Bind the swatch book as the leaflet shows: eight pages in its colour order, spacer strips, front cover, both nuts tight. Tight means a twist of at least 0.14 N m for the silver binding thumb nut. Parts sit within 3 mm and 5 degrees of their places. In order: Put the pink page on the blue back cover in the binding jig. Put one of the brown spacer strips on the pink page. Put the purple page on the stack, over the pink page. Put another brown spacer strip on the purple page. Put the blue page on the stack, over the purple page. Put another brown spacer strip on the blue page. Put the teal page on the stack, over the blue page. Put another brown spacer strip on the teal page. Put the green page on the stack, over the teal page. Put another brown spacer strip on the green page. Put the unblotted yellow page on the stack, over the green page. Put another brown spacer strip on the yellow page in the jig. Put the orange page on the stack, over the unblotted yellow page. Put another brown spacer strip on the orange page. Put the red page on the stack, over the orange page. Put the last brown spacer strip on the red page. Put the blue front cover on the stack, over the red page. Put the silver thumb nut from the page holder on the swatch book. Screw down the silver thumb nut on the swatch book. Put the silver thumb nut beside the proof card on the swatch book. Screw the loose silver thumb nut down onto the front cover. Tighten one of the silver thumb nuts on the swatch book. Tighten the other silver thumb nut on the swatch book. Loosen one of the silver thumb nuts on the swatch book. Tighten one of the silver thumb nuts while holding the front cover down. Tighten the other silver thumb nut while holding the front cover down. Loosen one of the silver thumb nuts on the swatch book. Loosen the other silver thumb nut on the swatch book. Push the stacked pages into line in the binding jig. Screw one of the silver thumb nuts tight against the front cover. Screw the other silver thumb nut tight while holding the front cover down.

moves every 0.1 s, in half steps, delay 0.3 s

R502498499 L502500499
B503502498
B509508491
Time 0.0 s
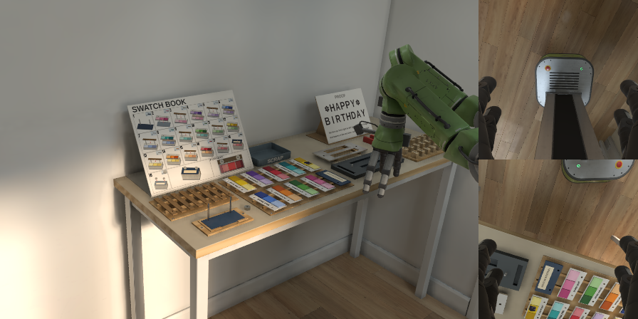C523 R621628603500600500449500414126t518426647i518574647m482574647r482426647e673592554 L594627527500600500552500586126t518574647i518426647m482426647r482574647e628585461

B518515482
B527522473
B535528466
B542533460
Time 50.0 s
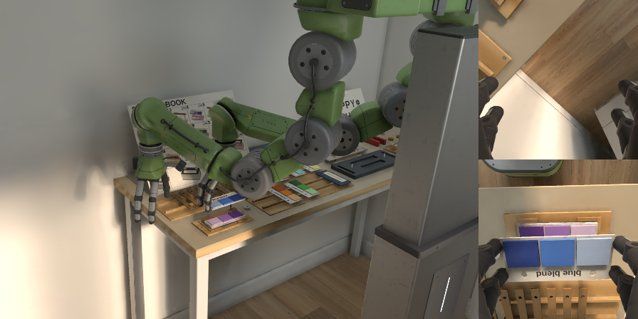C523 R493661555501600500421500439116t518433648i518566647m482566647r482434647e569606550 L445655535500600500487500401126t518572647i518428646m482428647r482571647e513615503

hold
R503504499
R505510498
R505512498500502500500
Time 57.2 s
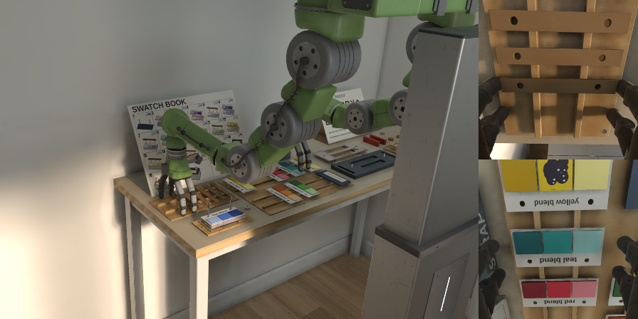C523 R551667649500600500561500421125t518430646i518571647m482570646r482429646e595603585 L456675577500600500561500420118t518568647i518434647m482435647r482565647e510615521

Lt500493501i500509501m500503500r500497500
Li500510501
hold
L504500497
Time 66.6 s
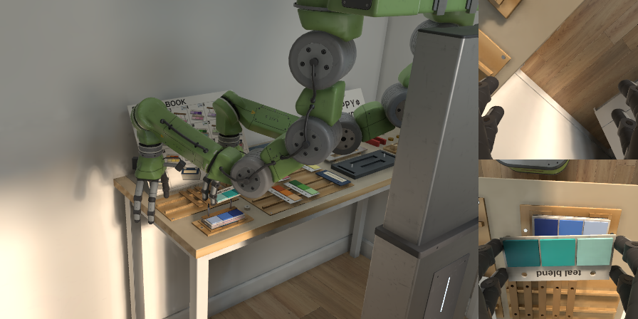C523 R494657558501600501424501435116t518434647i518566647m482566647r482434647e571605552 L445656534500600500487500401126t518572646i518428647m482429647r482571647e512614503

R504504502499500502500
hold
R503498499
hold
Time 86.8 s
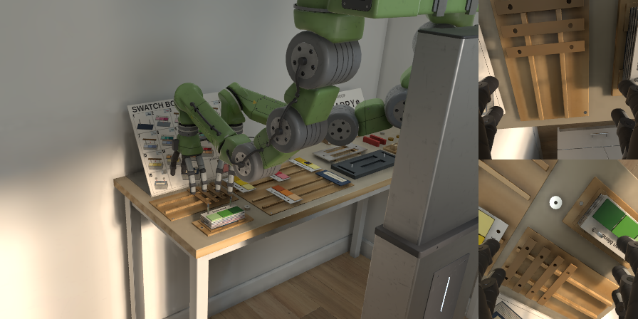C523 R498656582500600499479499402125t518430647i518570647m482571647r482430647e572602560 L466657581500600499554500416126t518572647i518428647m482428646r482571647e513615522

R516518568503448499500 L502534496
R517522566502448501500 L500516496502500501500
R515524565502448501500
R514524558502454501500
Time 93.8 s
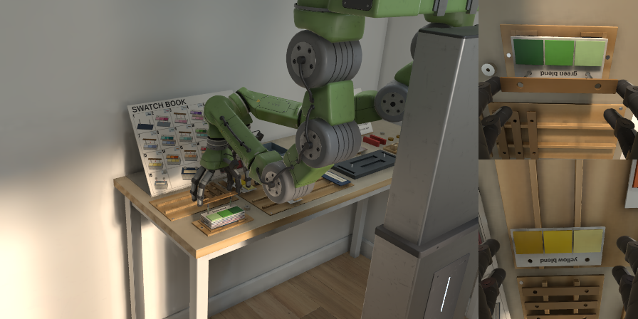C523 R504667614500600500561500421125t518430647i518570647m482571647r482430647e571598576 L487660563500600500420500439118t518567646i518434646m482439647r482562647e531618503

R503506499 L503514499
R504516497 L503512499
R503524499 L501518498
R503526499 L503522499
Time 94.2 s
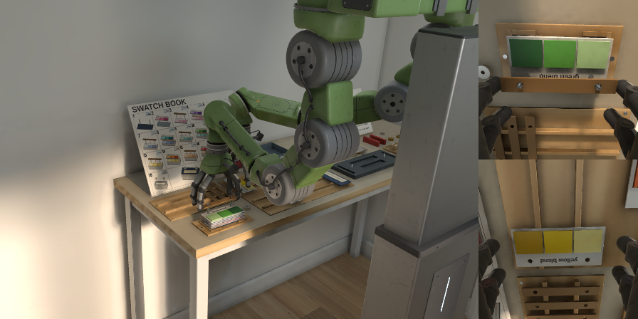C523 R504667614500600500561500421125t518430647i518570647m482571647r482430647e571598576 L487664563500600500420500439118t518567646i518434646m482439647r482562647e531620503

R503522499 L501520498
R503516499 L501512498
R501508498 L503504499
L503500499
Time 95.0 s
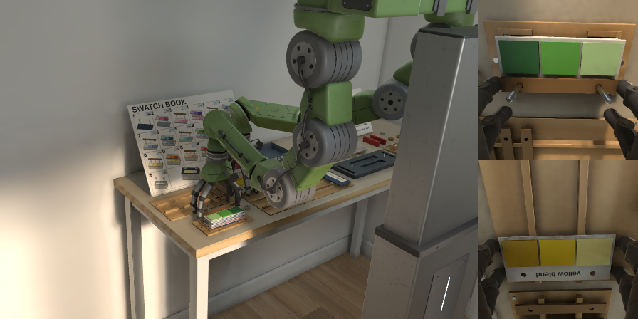C523 R504675613500600500561500421125t518430647i518570647m482571647r482430647e571600576 L487670563500600500420500439118t518567646i518434646m482439647r482562647e532622502

Rt500503500i500496500m500496500r500505500 Lt500502500i500499500m500498500r500502500
Rt500500501i500497501m500496501r500504501 L501498498t500502500i500498500m500497500r500503500
Rt500504502i500491503m500490503r500509503 Lt500503500i500497500m500496500r500504500
Lt500504500i500494500m500491500r500508500
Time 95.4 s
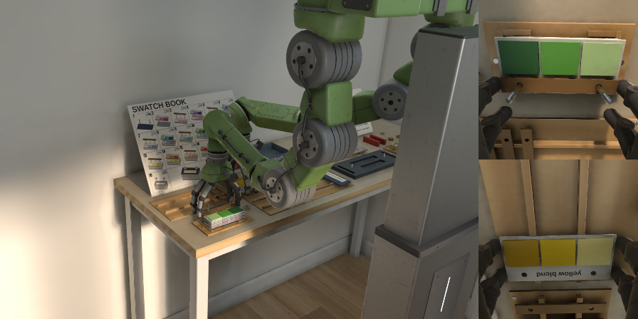C523 R504675613500600500561500421118t518433647i518567647m482567647r482433646e571600576 L487670563500600500420500440119t518568646i518433646m482439647r482562647e532622502

Rt500505501i500492502 Lt500502501i500497501
Rm500492502r500510502 Lm500495500
hold
Lt500499500i500501500
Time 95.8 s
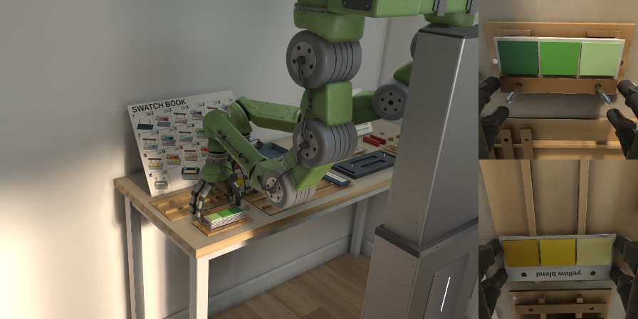C523 R504675613500600500561500421116t518433648i518566647m482566647r482434647e571600576 L487670563500600500420500440126t518572646i518429646m482433647r482567647e532622502

hold
R503498499
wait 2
R503486499 L503488499
R503470499 L503474499
R501452494500506500500 L503454499
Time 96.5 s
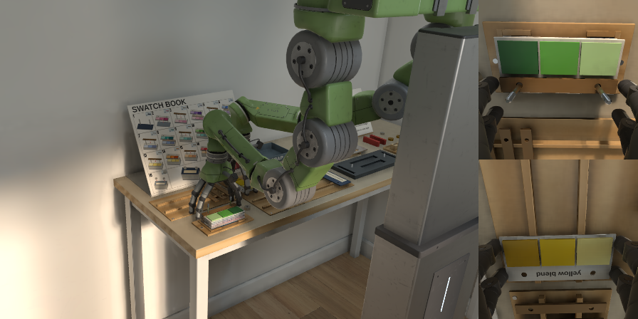C523 R504675613500600500561500421116t518434647i518566647m482566647r482434647e571600576 L487670563500600500420500440126t518571646i518429647m482428647r482572647e532622502

R498442483500512500500 L497442496500496500500
R494448460500528500500 L477446483500486500500
R491460441500544500500 L453456465500474500500
R489470433500550500500 L434476450498462499500
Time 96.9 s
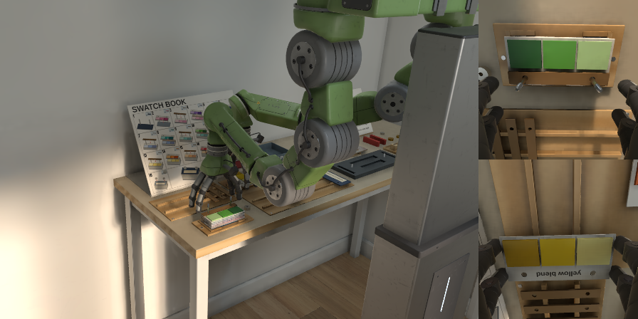C523 R504667613500600500558500419116t518434647i518566647m482566647r482434647e571599575 L487663563500600500420500440126t518571646i518429647m482428647r482572647e532620502

R487474432498552499500 L421492444498456499500
R487478432499552497500 L417498443500454500500
R487480432498552499500 L419498444499454502500
R487488432498552499500 L421498444499456502500
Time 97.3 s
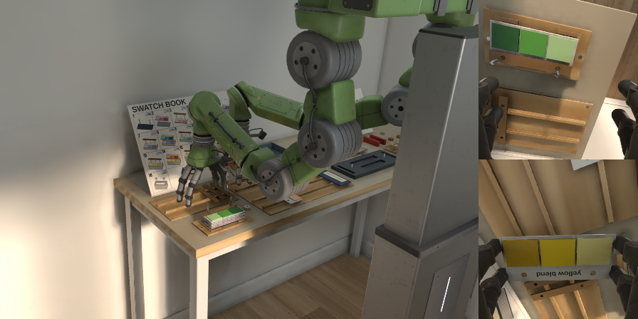C523 R502659600499600500530501405116t518434647i518566647m482566647r482434647e573600569 L475656555500600500435500424126t518571646i518429647m482428647r482572647e528617503

R489492433500552500500 L425498446499458502500
R489494433500552500500 L435498451499462502500
R492498432498552499500 L449498461499468502500
R489498433497552501500 L462498473499478502500
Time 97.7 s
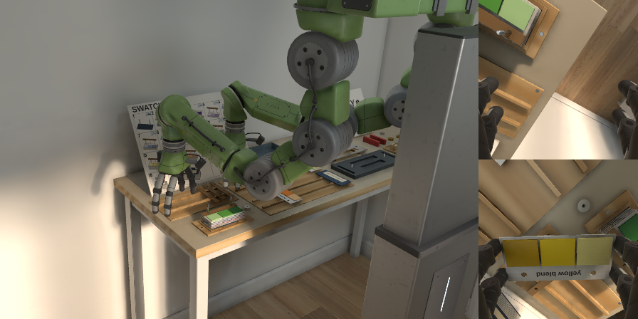C523 R498656586500600500490500401116t518434647i518566647m482566647r482434647e572601563 L457656543501600501465501406126t518571646i518429647m482428647r482572647e520616503

R488500434499552502500 L476496482499486502500
R491500433500552500500 L491496491
R490498435500552500500 L499498497499498502500
R492504443499544502500 L503498499
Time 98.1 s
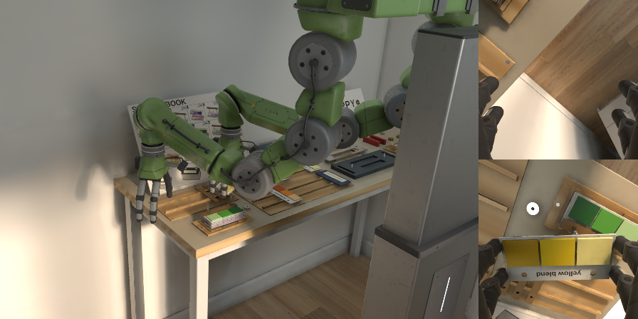C523 R495655571500600500452500412116t518434647i518566647m482566647r482434647e571603557 L446656535500600501485501401126t518571646i518429647m482428647r482572647e513615503

R495512454499534502500
R496520473499520502500
R499522490499508502500
R504516497
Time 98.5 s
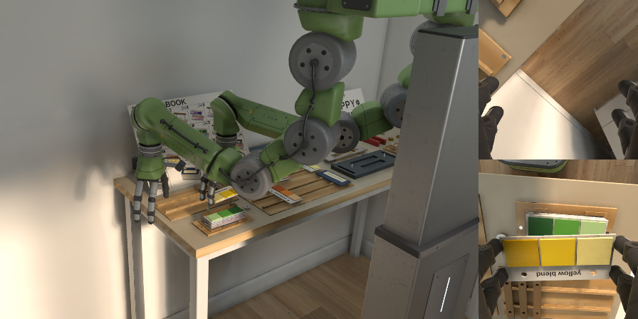C523 R493657558500600501425501434116t518434647i518566647m482566647r482434647e569604552 L445656535500600500487500401126t518571646i518429647m482428647r482572647e512615503

hold
hold
R503498499500500500500
hold
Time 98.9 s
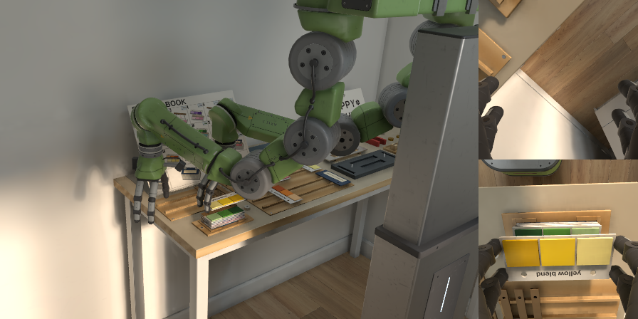C523 R492661555500600500420500439116t518434647i518566647m482566647r482434647e569606550 L445656535500600500487500401126t518571646i518429647m482428647r482572647e512615503

hold
hold
R504498502 L504498502
hold
hold
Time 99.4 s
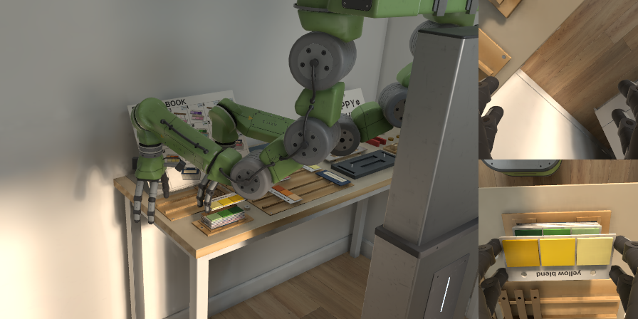C523 R492661555500600500420500439116t518434647i518566647m482566647r482434647e569606550 L445656535500600500487500401126t518571646i518429647m482428647r482572647e512615503

hold
R503506499
R503512499
R503514499
R503514499
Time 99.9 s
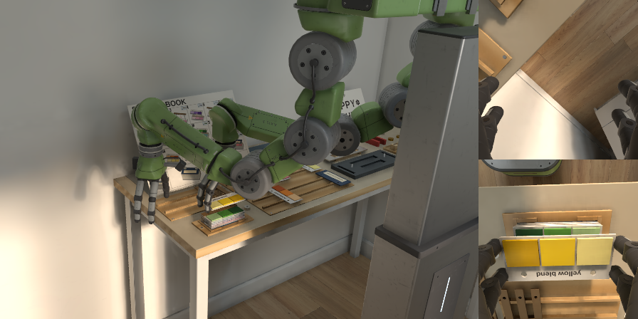C523 R492661556500600500420500439116t518434647i518566647m482566647r482434647e569606550 L445656535500600500487500401126t518571646i518429647m482428647r482572647e512615503

R503514499
R503512499
R502514501
R502518501
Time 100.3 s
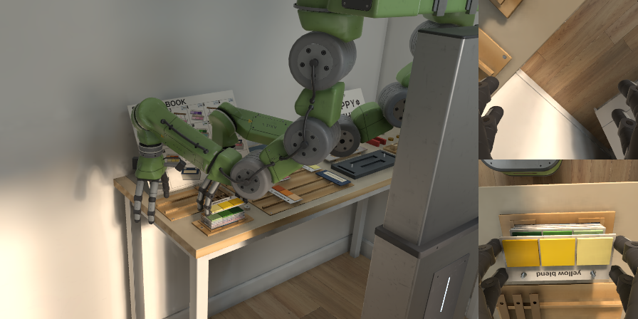C523 R492664555500600500421500439116t518434647i518566647m482566647r482434647e570606550 L445656535500600500487500401126t518571646i518429647m482428647r482572647e512615503

R503516499
R503510499t500503501i500495501m500494501r500507502
Rt500501500i500498500m500498500r500502500
Rt500499500i500501500m500501500r500499500
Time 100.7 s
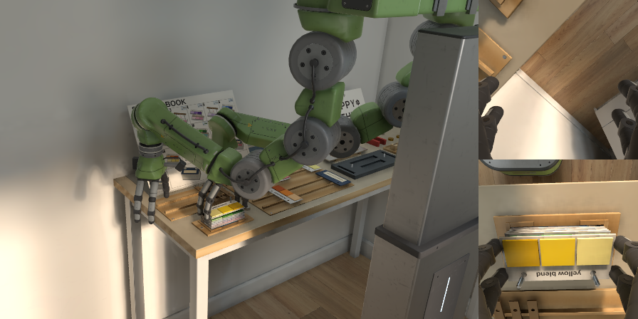C523 R492668556500600500421500439116t518434647i518566647m482566647r482434647e570607550 L445656535500600500487500401126t518571646i518429647m482428647r482572647e512615503

Rt500499500i500501500m500501500r500499500
Rt500498500i500502500m500502500r500498500
Rt500498500
hold
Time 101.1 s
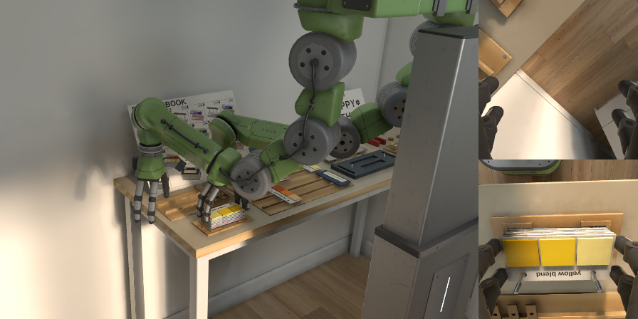C523 R492669555500600500420500439118t518433647i518567647m482567647r482433647e570607550 L445656535500600500487500401126t518571646i518429647m482428647r482572647e512615503

Rt500499500i500501500m500501500r500499500
Ri500501500m500501500r500499500
Ri500501500m500501500r500499500
Ri500501500m500501500
hold
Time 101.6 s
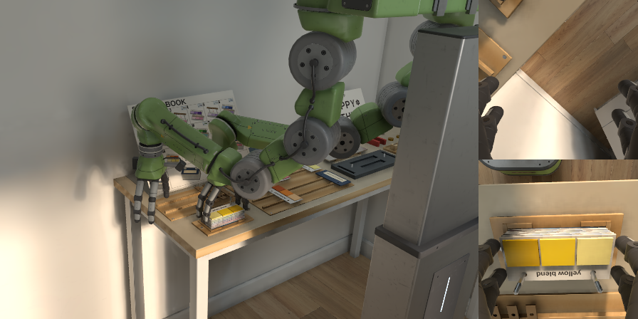C523 R492669555500600500421500439124t518430647i518570647m482570647r482430647e570607550 L445656535500600500487500401126t518571646i518429647m482428647r482572647e512615503

hold
R502486501 L509498509500496500500
R502470501 L515498522500492500500
R504450502 L523496537500486500500
R509438505500494500500 L530496550500478500500
R526448519500478500500t500500499 L537498566500472500500
R546468536501460498500 L544498578500468500500
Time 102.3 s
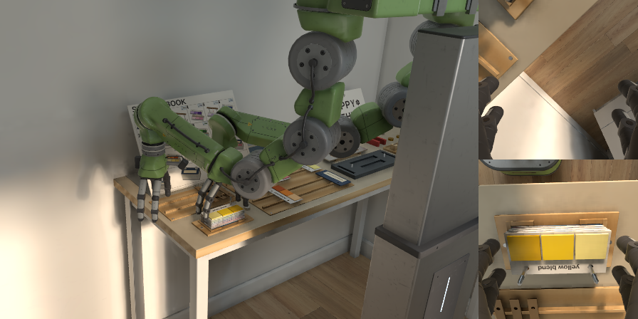C523 R492665556500600500421500439125t518430647i518570647m482570647r482430647e570607550 L447656538500600500491500400126t518571646i518429647m482428647r482572647e513616504

R557486547501450498500 L549498586502466501500
R559496550499448497500 L550498588502466501500
R561500551499446497500 L548496588500466500500
R560498549501446498500 L547496585500464500500
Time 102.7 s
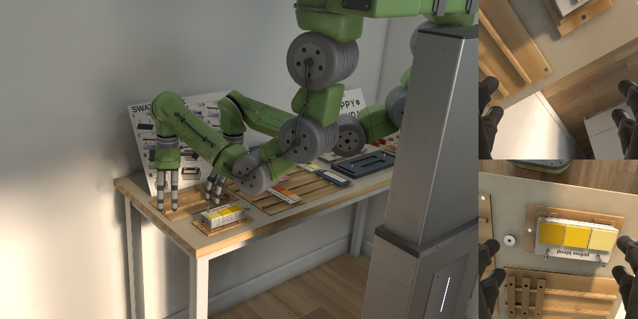C523 R499656561499600500435500424124t518430646i518570647m482570647r482430647e574607552 L455656553500600499513499401126t518571646i518429647m482428647r482572647e514616509

R560500549501446498500 L549498586503464499500
R560502549501446498500 L549500586503466499500
R559508550501448498500 L546504582502466501500
R559510550500448500500 L541514572502470501500
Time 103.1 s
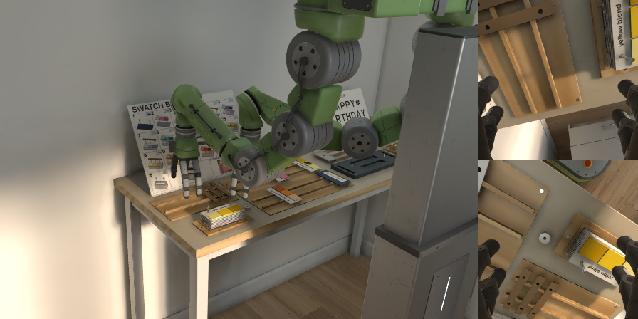C523 R511655572500600500470500405125t518430646i518570647m482570647r482430647e584609555 L465656573500600499539499408126t518571646i518429647m482428647r482572647e515616517

R560514549500448500500 L525534546502482501500
R558520548501446498500 L511548517
R557522547503446499500 L502544501504498500500
R556524544503450499500 L500530496
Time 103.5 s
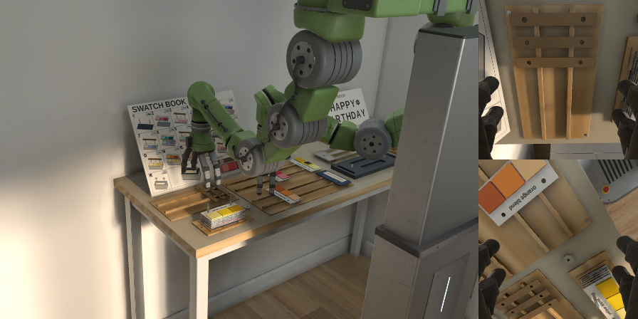C523 R524657583499600499510499400125t518430646i518570647m482570647r482430647e594610557 L474658590500600499559499420126t518571646i518429647m482428647r482571647e516614527

R550522538501456498500 L500514496
R542522532501464498500
R528522524502476501500
R516522513500486500500
